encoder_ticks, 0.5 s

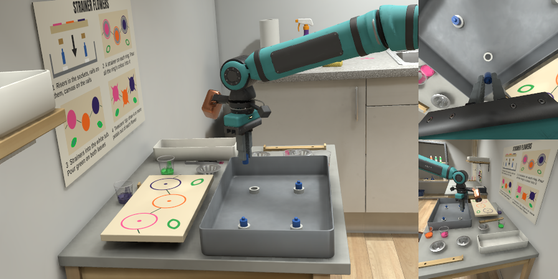R joints 25 -1 106 0 74 9, 589 -243 107, 1 -1 -100, 55 83 0, 17. Camera 543 1062 550, 10 -95 -29, -99 -8 -8
2329,2038,3257,2047,2889,2148,17

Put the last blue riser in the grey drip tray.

2319,2016,3313,2050,2855,2118,0
